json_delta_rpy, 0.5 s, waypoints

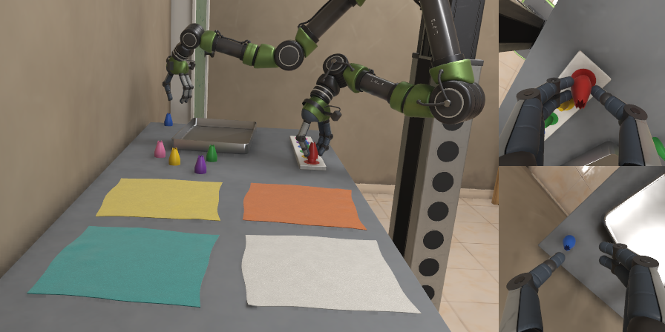R 717 -335 108, 0 1 -100, -82 58 1, 50, tips 0 -34 145, 12 33 146, -12 33 146. L 273 130 48, 0 0 -100, 83 56 0, 25, tips 0 22 145, 12 -20 146, -12 -21 147. Base. Camera 490 1510 397, -3 -96 -28, -100 1 5

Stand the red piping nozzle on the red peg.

{"right": {"position": {"x": 0.0, "y": -0.1, "z": -0.1}, "thumb": {"thumb_x": 0.0, "thumb_y": -0.3, "thumb_z": 0.0}, "index": {"index_x": 0.0, "index_y": -0.7, "index_z": 0.3}, "middle": {"middle_x": 0.0, "middle_y": -0.7, "middle_z": 0.3}}, "left": {"position": {"x": 0.0, "y": 0.5, "z": -6.8}, "grip": 0.07, "thumb": {"thumb_x": 0.0, "thumb_y": -3.0, "thumb_z": -0.8}, "index": {"index_x": 0.0, "index_y": 2.5, "index_z": -0.6}, "middle": {"middle_x": 0.0, "middle_y": 3.2, "middle_z": -0.8}}, "base": {"forward": 0.0, "left": -0.1, "turn_left": 0.0}}
